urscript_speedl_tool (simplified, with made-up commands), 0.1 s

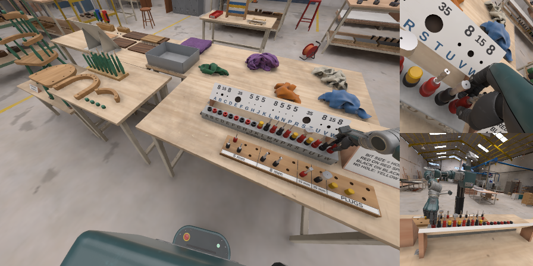R 593 525 327, 3 100 1, 46 -2 89, 10, tips 15 34 124, 23 59 125, 5 60 125, -10 43 56, -22 42 51. Base. Camera 615, 0 79 61, 100 0 0

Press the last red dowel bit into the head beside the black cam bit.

speedl(in_tool([0.003, -0.004, 0.018, 0.00, 0.00, 0.00]), a=5)
rq_move(255)
set_thumb([0.000, 0.000, 0.000])
set_index([0.000, 0.000, 0.000])
set_middle([0.000, 0.000, 0.000])
set_ring([0.000, 0.000, 0.000])
set_little([0.000, 0.000, 0.000])
set_base([0.000, 0.000, 0.00])
